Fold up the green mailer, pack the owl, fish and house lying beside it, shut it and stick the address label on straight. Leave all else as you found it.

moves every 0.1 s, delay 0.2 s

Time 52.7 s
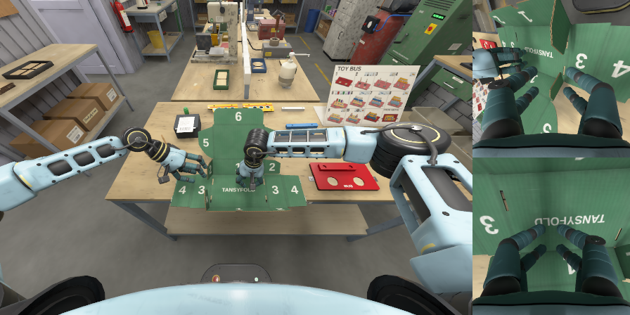C552 R515634328491600504400491502016t519484631i519516631m481516631r481484631e593557297 L469618328551586500414551498041t519529631i519472632m481471631r481529631e388563280 E500552

R567484468510496525500 L559527506501500531500
R566498462511495527500 L542543505501500523500
R564508459511495529500 L526554504501500515500
R558516456512495529500 L512553503
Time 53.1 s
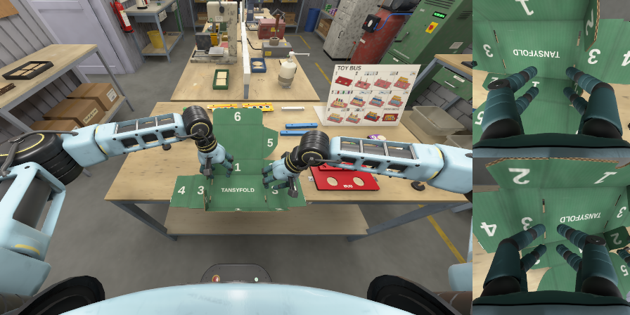C552 R533625321467594513405467497016t519484631i519516631m481516631r481484631e615556275 L486621330514599499401514499042t519529631i519471632m481471631r481529631e409561297 E500552

R550519457512496528500 L504547501501500503500
R533524456512497526500e501496442 L500536500e510513499
R513528455512497525500e498502468 L499526499
R489528462510498520500e499507496 L500517499
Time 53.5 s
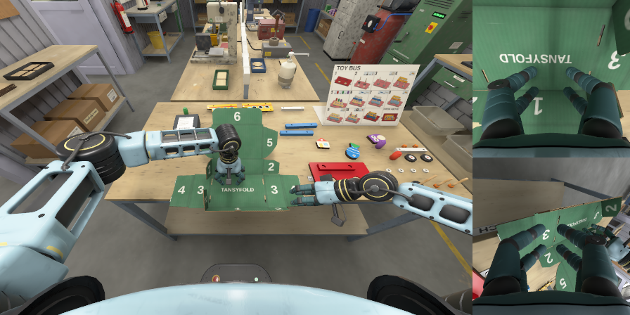C552 R553629306436574521423438485016t519484631i519516631m481516631r481484631e626554238 L493639332500600499400500499042t519529631i519471632m481471631r481529631e424567302 E500552

R471524471507498515500e501508520 L499511499
R464517484504498508500 Li500499500
R467510494 L498508499i500498500
R478505501
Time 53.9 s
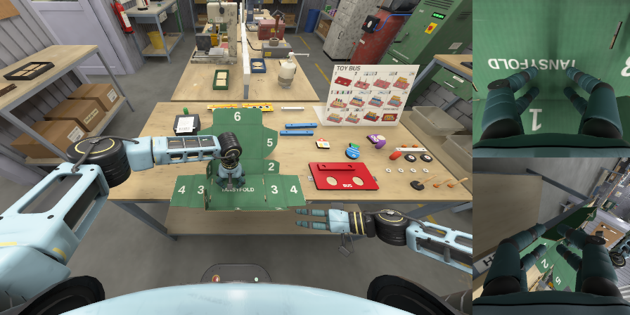C552 R551639293418551527443422474016t519484631i519516631m481516631r481484631e626556236 L493645333500600500400500499041t519529631i519472631m481472631r481529631e426569303 E500552

R488501501 Lm500499500
hold
Li500498501
Li500497501m500498501
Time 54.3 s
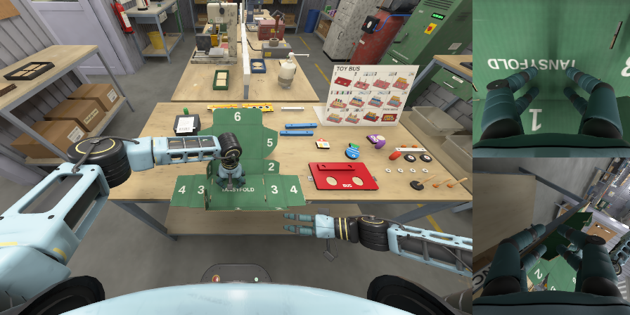C552 R544641292417549527445421473016t519484631i519516631m481516631r481484631e626558241 L493645333500600500400500499041t519529631i519472630m481472631r481529631e426569303 E500552

Lt500500501
hold
R499500501
R498500503 Li500497501
Lm500498501
hold
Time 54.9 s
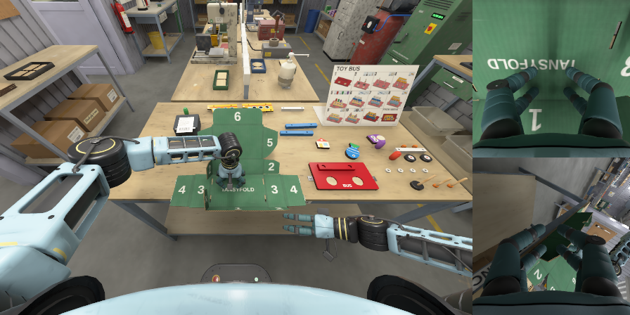C552 R544641292417549527445421473016t519484631i519516631m481516631r481484631e626558241 L493645333500600500400500499041t519528631i519472631m481471631r481529631e426569303 E500552

Li500496501
hold
Lt500501500
R500500501t500505500i500495500m500495500r500505500
R501500505
R503500510t500501499i500498499m500498499r500502499 Lt500501501m500497501
R504499519499501500500t500508497i500487495m500487495r500513495 Li500495502
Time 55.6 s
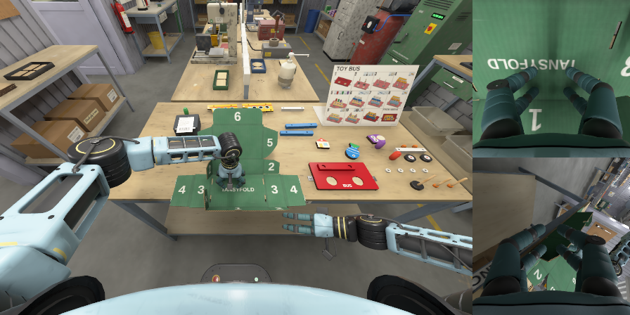C552 R544641293417549527445421473012t519486631i519514631m481514631r481486631e626558242 L493645333500600500400500499041t519529631i519472631m481472631r481529631e426569303 E500552

R503499526496501500500t500502500i500497499m500497499r500503499
R500497531492500500500t500508497i500488495m500488495r500512495e496505520 Lt500502501r500501500
R495496533487500500500t500497501i500504502m500504502r500496502
R489495532482500499500t500497501
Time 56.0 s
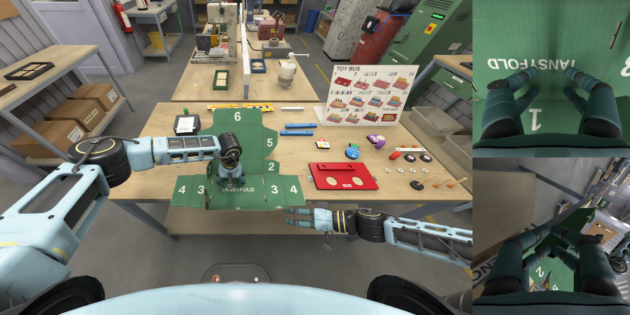C552 R545640300417550526445420475000t519491630i519507629m481507629r481493629e626559247 L493645333500600500400500499040t519528631i519472631m481471631r481529631e426569303 E500552

R483493530479501499500 Lt500502500i500494501
R478493526480501499500
R474493523483501500500m500503502 Lm500496501
R471495521488500500500
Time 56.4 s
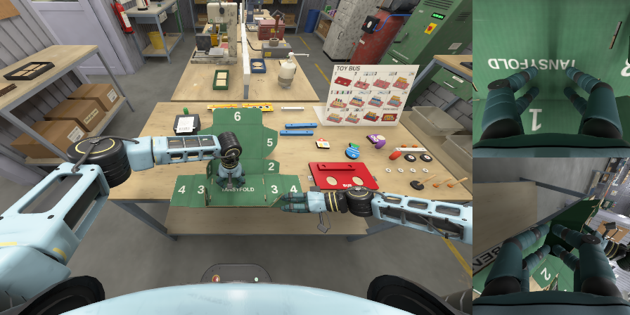C552 R541638310417554514444417492004t519489630i519510630m481509630r481490631e623559259 L493645333500600500400500499041t519529631i519472631m481472631r481529631e426569303 E500552

R470497519493500500500 Li500493501r500499500
R471500516
R474503514i500502501
R479505510m500499499
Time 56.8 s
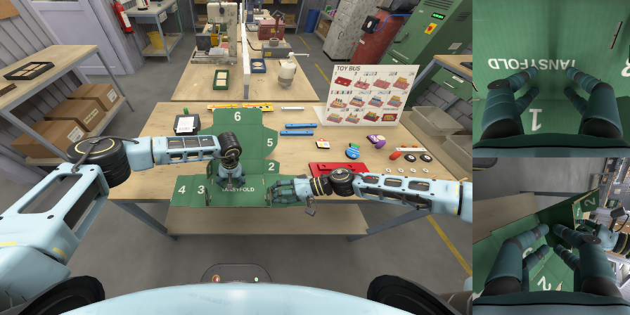C552 R533637316417556507444417504004t519489631i519509630m481511632r481489631e619559268 L493645333500600500400500499041t519529631i519472631m481472631r481529631e426569302 E500552

R485505505i500503502 Li500493501
Li500492501m500495501
R499500502i500503501 Lt500502501
R509495505
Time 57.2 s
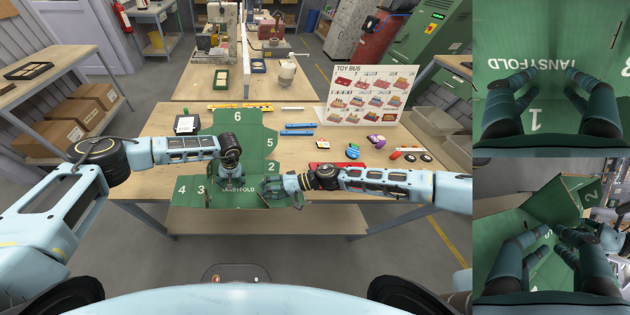C552 R526638320417556506444417504004t519489631i519510631m481511631r481489631e615561275 L494645333500600500400500499041t519529631i519472631m481472631r481529631e426569302 E500552

R519492509 Lr500500501
R527494508
R531498506 Lt500503501
R534501503
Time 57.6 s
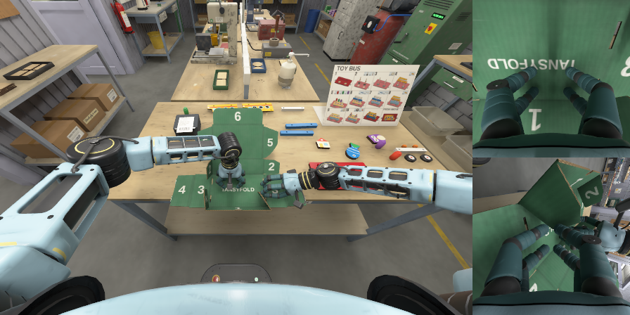C552 R528637322417556507444417504006t519489631i519512631m481511631r481489631e616560274 L494645333500600500400500499042t519528631i519471631m481471631r481529631e426569302 E500552

R537501504500502500500i500499500
R538500513500507500500
R538500524499514500500 Li500494501
R539501539499522500500
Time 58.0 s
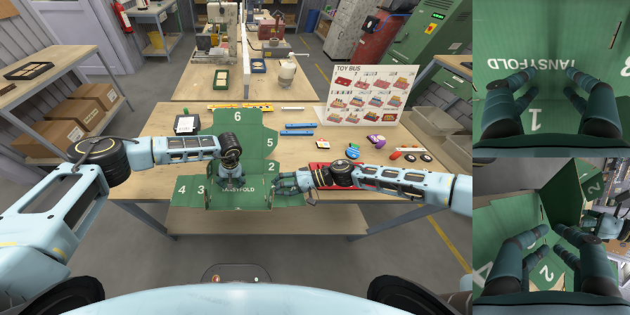C552 R541637324417556508445417505007t519489631i519512631m481511631r481489631e620560268 L493645333500600500400500499042t519528631i519470631m481471631r481529631e426569302 E500552

R537502550498527499500 Lt500504501
R529504561496526499500
R516504567494523499500 Lt500504500
R500504567493517499500 Li500495501
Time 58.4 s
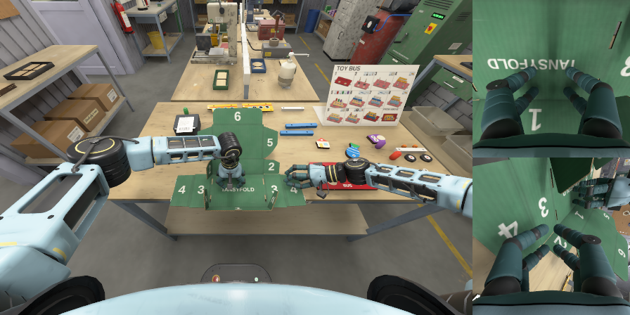C552 R555637338422556527448417520006t519489631i519511631m481511631r481489631e619560267 L493645333500600500400500499042t519528631i519470631m481471631r481529631e426569303 E500552

R486504558494513499500
R472504540496508499500
R466504520498505499500 Lr500500499
R470502500 Lt500499500i500500501m500501500r500498499
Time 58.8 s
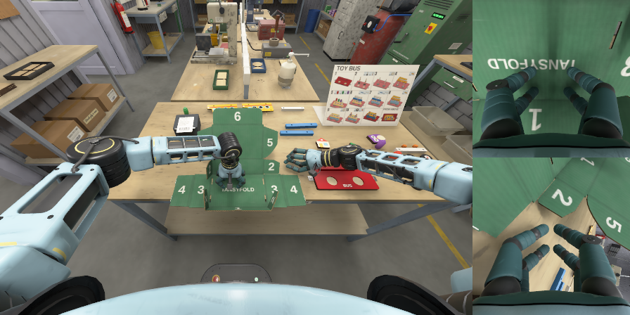C552 R556639358428559537452420535006t519489631i519511631m481511631r481489631e613562278 L493645333500600500400500499045t519531631i519470631m481471631r481529631e426569302 E500552

R480501486500500499500 Lt500495499i500507498m500508498r500492498
R494500475501497500500 Lt500491498i500514497m500514497r500487497
R501498470502493501500 Lt500488497i500518495m500518495r500484496
R501497468503487501500 L499507499t500489498i500514497m500512497r500490498
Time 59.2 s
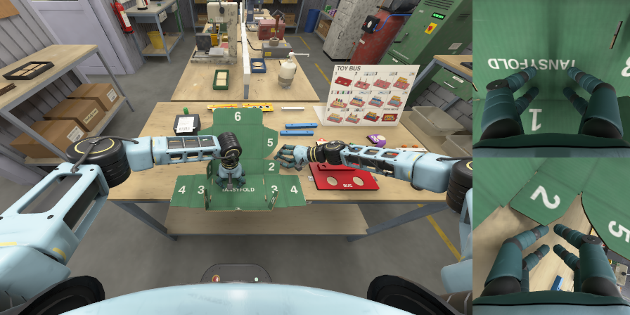C552 R546640360430560538453421538006t519489631i519511631m481511631r481489631e610562281 L494645333500600500400500499044t519531631i519472631m481473630r481525630e426569302 E500552

R496495468504481501500e506498493 Lt500493500i500503500m500503500r500499500
R488495470505476501500i500499499 Lt500502503i500488504m500488504r500513504
R481495472505474502500i500498499 Lt500505503i500485504m500485504r500515504
R474496476504476501500 Lt500506503i500485503m500484503
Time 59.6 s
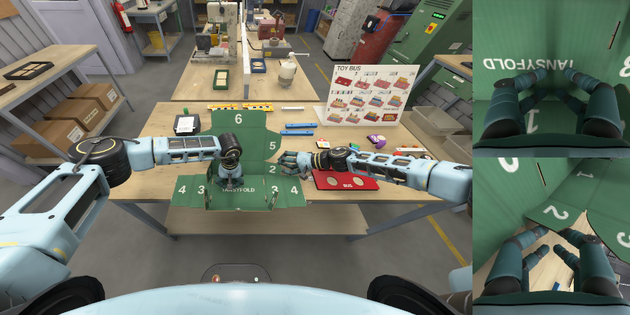C552 R546638349424558529448419527007t519489631i519512632m481511631r481489631e614561277 L493645333499600500400499499024t519525629i519485628m481485628r481515628e427569302 E500552

R470497478504480501500 Li500487502m500486502r500510501
R468497479503486500500 Lt500505502i500488502m500487502r500509501
R468498480502492500500 Lt500505501i500489501m500489501r500508500
R469501482 Li500490501m500490501r500505500
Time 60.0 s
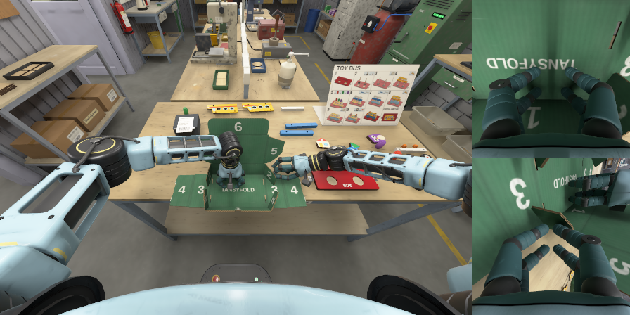C552 R539637341418556512445417510004t519489631i519510630m481511631r481489631e612561279 L493645333499600500400499499036t519527631i519475630m481475630r481526631e426569302 E500552

R472504485i500502500 Lr500501500
R477505489i500501500 Lt500506501i500493501m500493501r500497500
R484505494i500501501m500504502 Li500494501
R491503497m500504502 Li500495501m500495501r500496500
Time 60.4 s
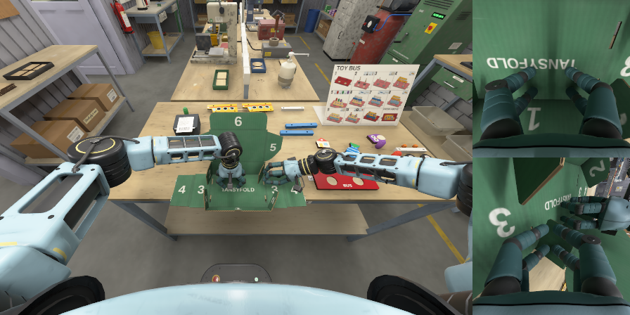C552 R528637334417556507444417504005t519489631i519510631m481508630r481489631e611561281 L493644333499600500400499499042t519528631i519469631m481469631r481533631e426569302 E500552

R499500499 Lt499507501m500496501
R509495497m500503501 Li500496501r500496500
R519492496 Lm500497502r500496500
R525494498 Li500497502m500498502r500495500
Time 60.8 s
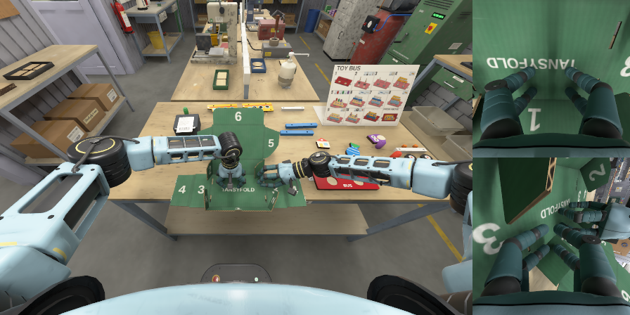C552 R525638332417556507444417504006t519489631i519511631m481511631r481489631e610562281 L494644333500600500400500499043t518528631i519469631m481468631r481531631e426569302 E500552

R528498500 Lt500506501
R532501501 Li500498501m500498501
R536501499m500499499 Li500498501m500498501r500500499
R539499491 Lm500498501r500501500
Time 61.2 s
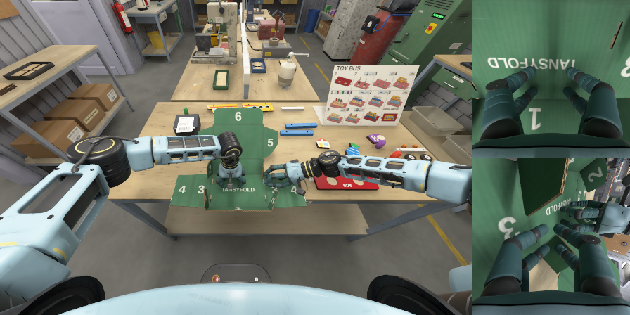C552 R534636332417556507444417504006t519489631i519511631m481513632r481489631e614561276 L494644333501600500400501499045t518530631i519469632m481469632r481527631e426569302 E500552

R543498482 Li500499501m500499501
R550497472m500499500 Li500499500m500499500r500502500
R557498466 Lt500503500r500501500
R561499462
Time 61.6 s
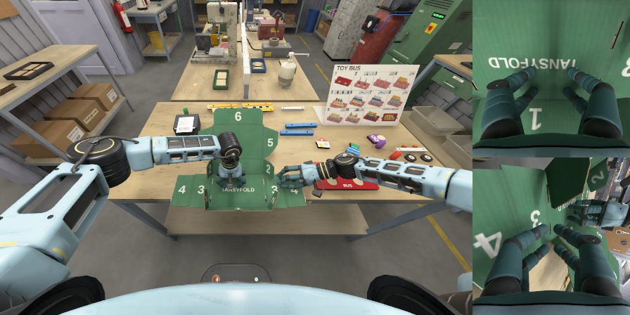C552 R548636328417556507444417504006t519489631i519511631m481511631r481489631e620559266 L494644333501600500400501499045t518531631i519470632m481470632r481528631e426569302 E500552

R558504461499499501500 Li500499500
R549516463500500504500
R537532467500501507500 Lt501502501m500499500
R524550473501502511500 Li500500501
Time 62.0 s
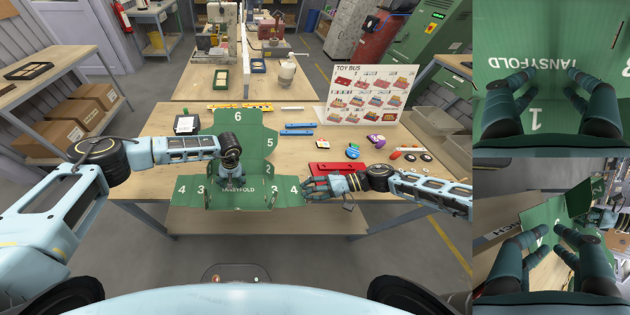C552 R566636317417556508444417504006t519489631i519511631m481511631r481489631e624558254 L494644333501600500400501499045t518531631i519470631m481470631r481529631e426569302 E500552

R514562479501503512500 Lt501501501
R508567487501503512500 Li500501500m500501500
R504561495501503509500
R501546502501502506500 Li500502500
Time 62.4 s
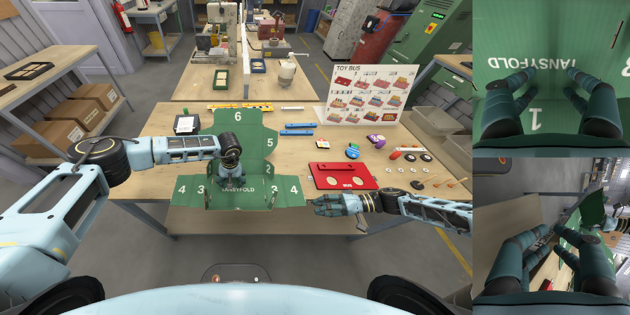C552 R577650307411545509455411505006t519489631i519511631m481511631r481489631e623564257 L493644333500600500400500499045t519530631i519469631m481470631r481528631e426569303 E500552

R499531506 Lt500501501
Lt500500501
R498506503 Lm500502501
Li500503501
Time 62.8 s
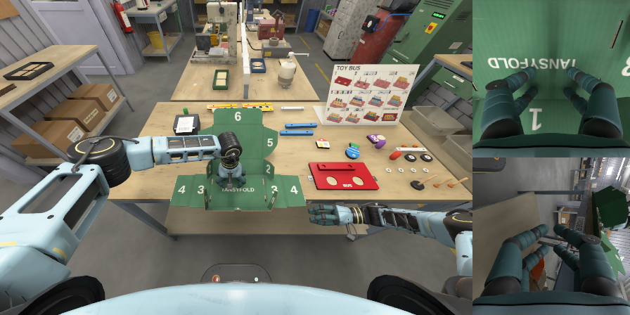C552 R578668306408536512464407505006t519489631i519511631m481511631r481489631e613581266 L493644333500600500400500499045t519530631i519469631m481470631r481529631e426569302 E500552

hold
Li500504500
Rt500499501i500501500m500501501r500499501 Lt500499500m500503500
Rt500489504i500511503m500511503r500489503
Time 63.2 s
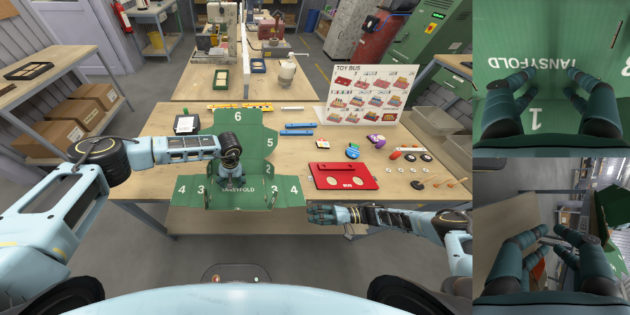C552 R578669307408537512464407505006t519489631i519511631m481511631r481489631e612582267 L494644333500600500400500499044t519530632i519470632m481470632r481529631e426569302 E500552

Rt500470505i500530505m500530505r500470505
Rt500457502i500545502m500545502r500454502 Lt500498500i500504500
Rt500458497i500545497m500545497r500455497
Rt500472495 Li500505499
Lt500497500m500504499
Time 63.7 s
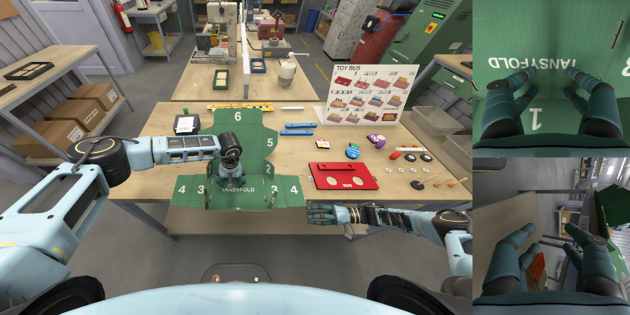C552 R578669307408537512463407505058t519462636i519535637m481535636r481465636e612582267 L494644333500600500400500499044t519530631i519470632m481470632r481529631e426569302 E500552

hold
hold
R490497498500501500500t500508499i500493499m500493499r500507499 Li500501500
R480494497t500512500i500489500m500489500r500511500 Lt500497500m500505500
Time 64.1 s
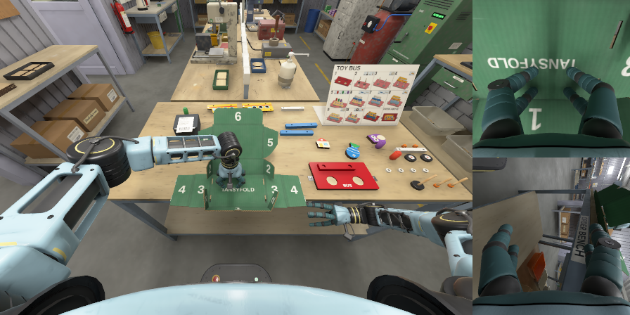C552 R578669307408537512463407505112t519434631i519565632m481565632r481435631e612582267 L493644333500600500400500499040t519530631i519474631m481469631r481529631e426569302 E500552

R472493497t500511500m500489500r500511500 Li500500501m500506500
R471494498t500512500i500490500m500489500r500511500 Li500499500
R476493500t500511499i500490499m500490499r500511499
R482489501500500499500t500511495i500490499m500490498r500511497 Li500498500m500507500
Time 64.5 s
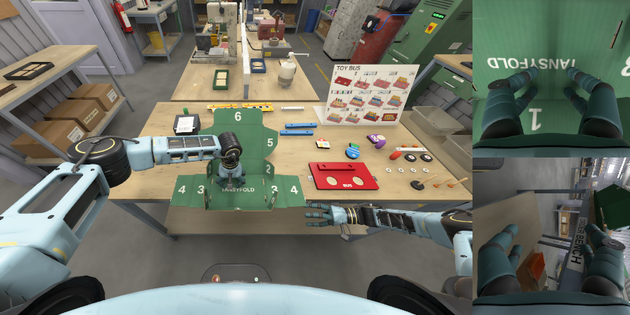C552 R573668307408537513464407505095t519445631i519556632m481556632r481444631e614580266 L493644333500600500400500499040t519530631i519474631m481469631r481529631e426569302 E500552

R492476501499500495500t500506496i500490494m500490492r500510492
R499462500499500491500t500504494i500495498m500495496 Lt500496501i500498501
R502451500498498486500t500502498i500496496m500496497r500503498 Li500498501
R499446500498496483500t500506499i500491500m500492501r500507501 Lt500496500m500508499
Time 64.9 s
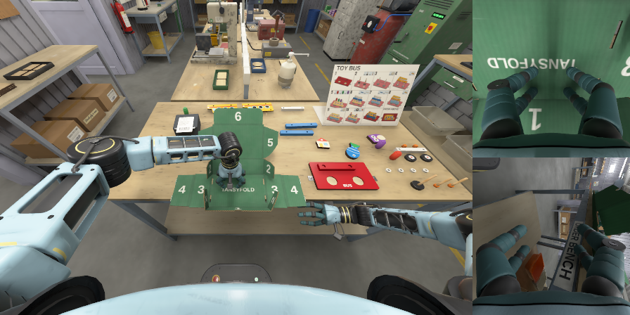C552 R567663307409540513460408506069t519458627i519543629m481542628r481458627e619571262 L494644333500600500400500499041t519530631i519473631m481470631r481529631e426569302 E500552

R494446502498492479500t500511498i500483497m500484498r500515499
R489448505498489478500t500512497i500481497m500482497r500518497 Li500498500
R485452511499484479500i500487497m500488497r500513497 Lm500503500
R481456516500481481500t500491500i500511497m500514498r500489499 Lm500497501
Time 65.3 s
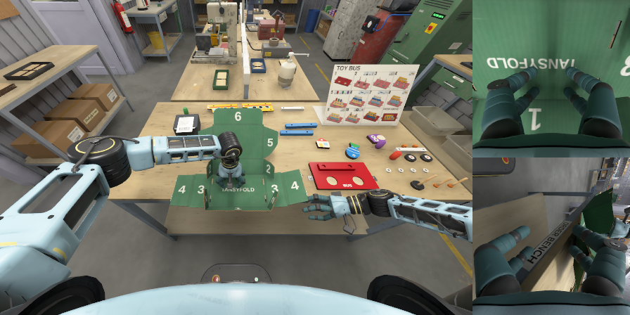C552 R566645307420559507441419505049t519467624i519532627m481530626r481468625e625558250 L493644333500600500400500499041t519529631i519471631m481475631r481529631e426569303 E500552

R475460522501481484500m500521498 Lm500496501
R469464526501484487500m500523498 Li500499501m500495501
R462469529501490490500m500516498 Lm500494501
R458474529501497492500m500511498 Lt500498500m500493501r500501501
